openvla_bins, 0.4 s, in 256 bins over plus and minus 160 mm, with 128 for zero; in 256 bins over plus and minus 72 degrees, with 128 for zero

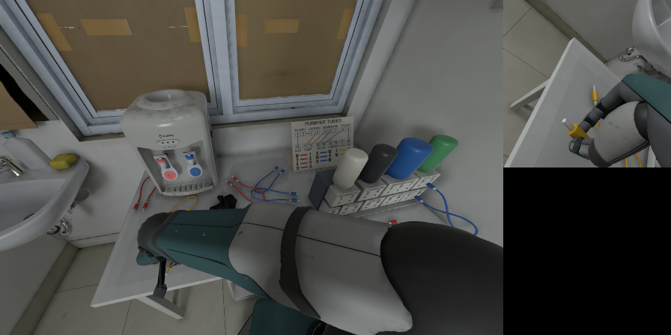R -235 273 481, 21 63 75, -97 8 21, 2, tips 15 34 124, 16 57 125, 6 45 62. Base. Camera 1397, 0 -75 -66

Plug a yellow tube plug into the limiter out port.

189 134 129 131 119 88 0 128 128 128 128 128 128 128 128 128 128 128 128
